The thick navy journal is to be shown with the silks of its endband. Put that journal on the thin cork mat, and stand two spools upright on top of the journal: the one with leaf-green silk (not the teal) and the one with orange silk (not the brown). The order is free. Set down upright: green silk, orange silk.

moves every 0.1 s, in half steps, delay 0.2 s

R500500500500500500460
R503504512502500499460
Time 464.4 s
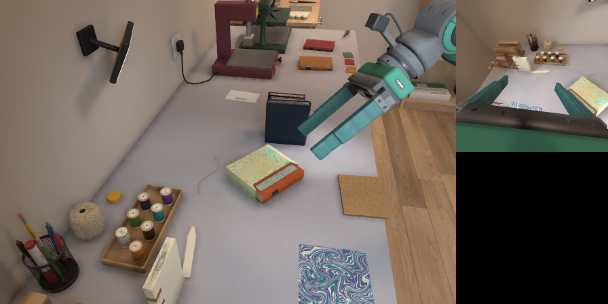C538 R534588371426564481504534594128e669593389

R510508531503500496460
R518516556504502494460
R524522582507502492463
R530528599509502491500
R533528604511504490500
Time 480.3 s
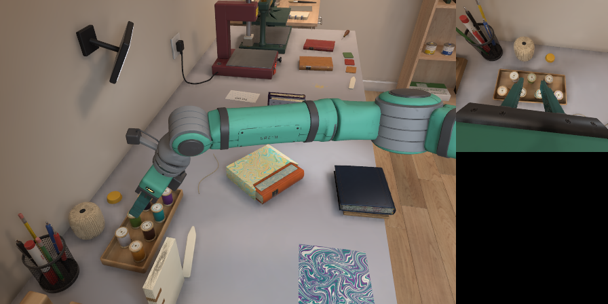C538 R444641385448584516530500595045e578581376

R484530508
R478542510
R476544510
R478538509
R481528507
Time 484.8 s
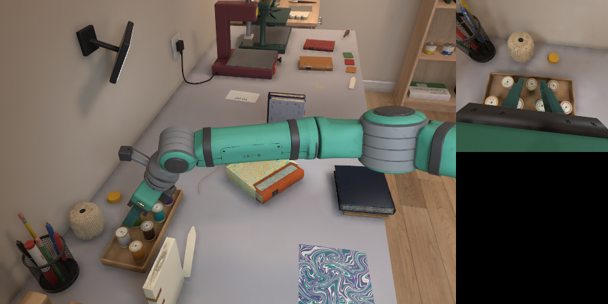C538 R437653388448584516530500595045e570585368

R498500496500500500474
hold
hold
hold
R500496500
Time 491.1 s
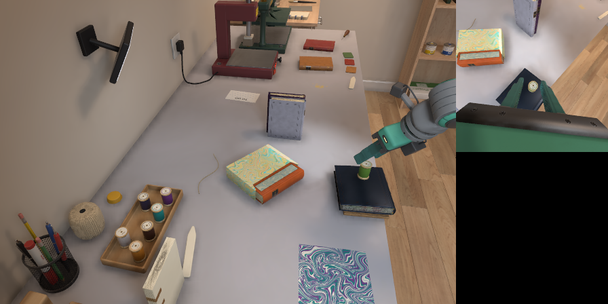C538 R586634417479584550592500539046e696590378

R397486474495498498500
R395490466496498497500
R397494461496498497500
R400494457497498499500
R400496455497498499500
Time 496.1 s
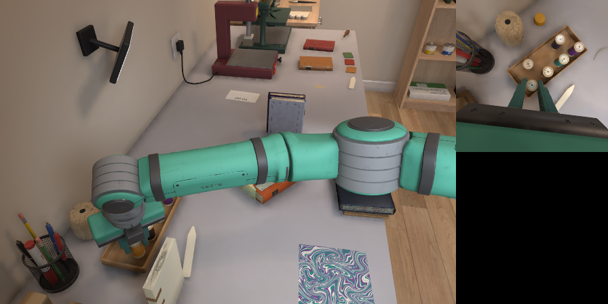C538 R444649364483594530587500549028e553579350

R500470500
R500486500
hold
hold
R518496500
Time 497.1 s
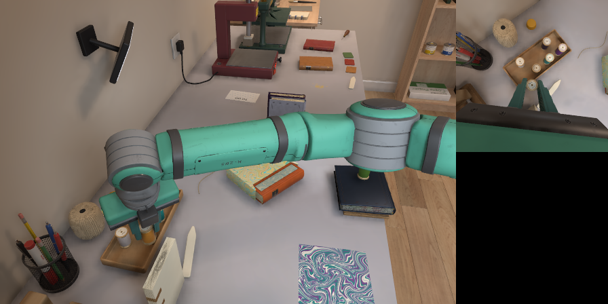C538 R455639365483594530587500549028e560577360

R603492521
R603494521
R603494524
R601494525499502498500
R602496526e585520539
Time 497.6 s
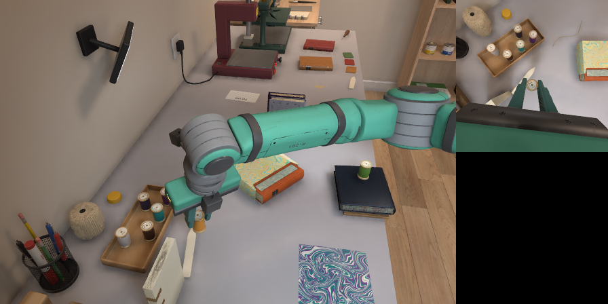C538 R483636370483594530588501548028e583581379

R602496526e588514535
R601496529e592480540
R601496529498502496500e593472537
R602498528
R601498529
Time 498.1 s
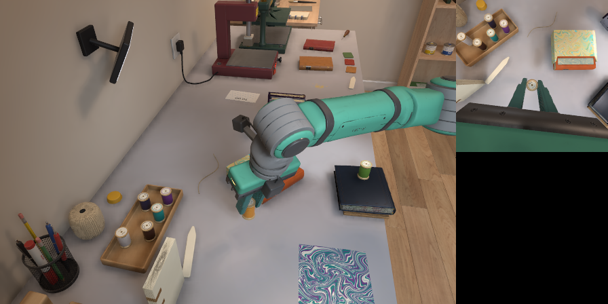C538 R510635377483594531588500547028e608583391

R599498530
R599498530
R601498529499502498500
R601500529
R600502532
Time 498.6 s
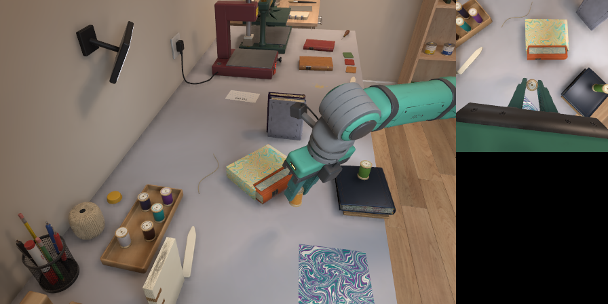C538 R538634385484594530588500547028e637583396

R598504533
R598506533500502500500
R596508534
R594514534
R588520535499502498500
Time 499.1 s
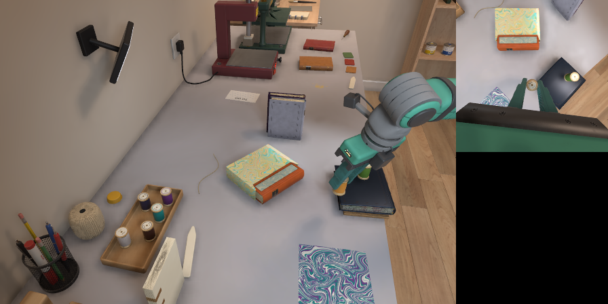C538 R566635394484594530589500546028e667584392

R570528530
R549536523500502500500
R527538514
R512532506
R503518501
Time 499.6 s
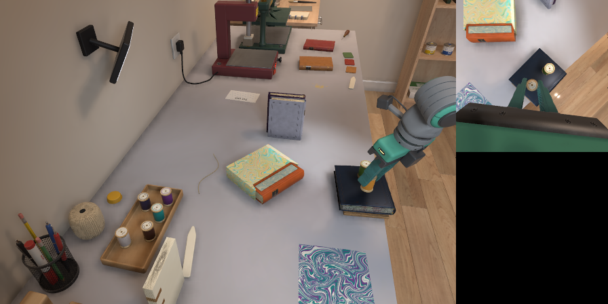C538 R585643402485594530590500544028e691587382

hold
hold
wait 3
R498500501
hold
hold
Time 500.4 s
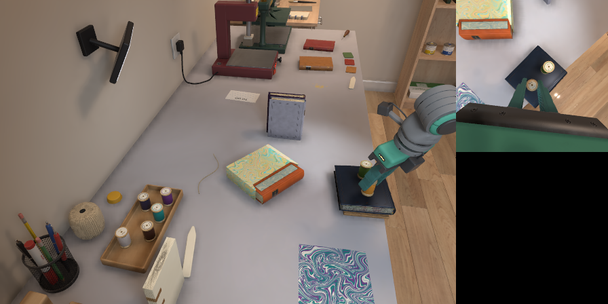C538 R585646402485594530590500544028e693589380

hold
R500500500500500500517
hold
hold
hold
R499488498
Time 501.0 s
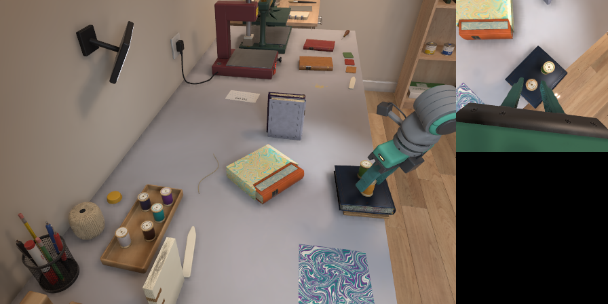C538 R585646402485594530590500544045e692589380

R501470497
R503444492
R506420488
R508406485
R508402480
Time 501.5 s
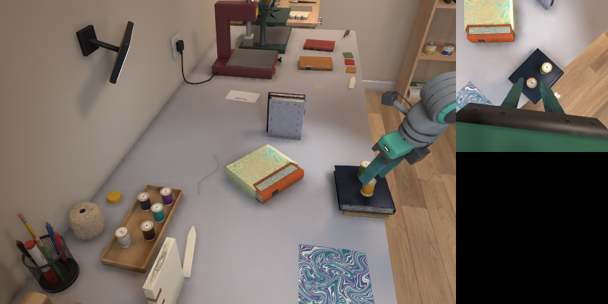C538 R586637401485594530590500544045e692585382

R507416483
R506440488
R504466494e501460506
R501486497
hold
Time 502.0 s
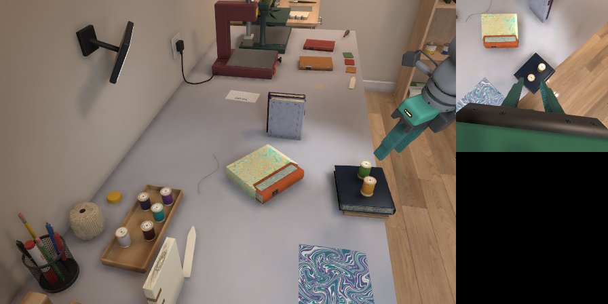C538 R588615397485594530590500544045e692571385

hold
hold
hold
hold
hold
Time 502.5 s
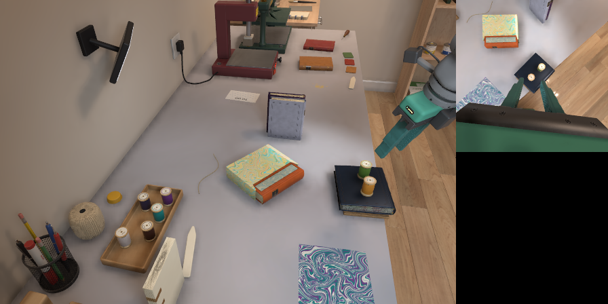C538 R588615397485594530590500544045e693568385

hold
hold
hold
hold
hold
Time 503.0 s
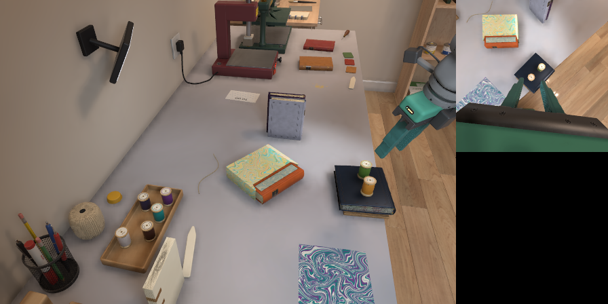C538 R588615397485594530590500544045e693568385

done
